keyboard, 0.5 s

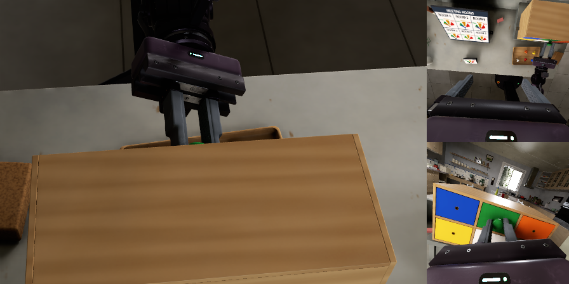R 3 543 405, 11 0 -99, -91 -40 -10, 24. L 256 271 533, 0 100 0, -99 0 -11, 110. Camera 754, 3 79 61, 100 -4 0

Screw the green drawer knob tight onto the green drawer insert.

R> z15
